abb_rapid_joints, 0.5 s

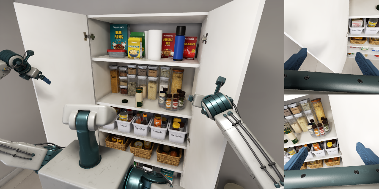R joints 55 126 127 112 -53 -138, 347 -398 1653, 95 4 -30, 0 -99 -13, 110. L joints 44 134 106 -61 78 8, 330 522 1671, 72 22 -65, 8 -97 -24, 110. Torso joints 885. Camera -310 -303 1903, 90 26 -35, 29 -96 2
T_ROB_R: MoveAbsJ [55.4,126.4,127.3,112.3,-53.4,-137.7], vmax, fine, tool0;
T_ROB_R: g_MoveTo 110.0;
T_ROB_L: MoveAbsJ [43.8,134.2,106.2,-60.6,77.7,8.0], vmax, fine, tool0;
T_ROB_L: g_MoveTo 110.0;
Set_torso [885.1];

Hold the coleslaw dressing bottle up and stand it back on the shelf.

T_ROB_R: MoveAbsJ [34.9,127.7,135.9,78.5,-9.3,-112.9], vmax, fine, tool0;
T_ROB_L: MoveAbsJ [45.1,125.1,112.3,-64.3,75.1,13.4], vmax, fine, tool0;
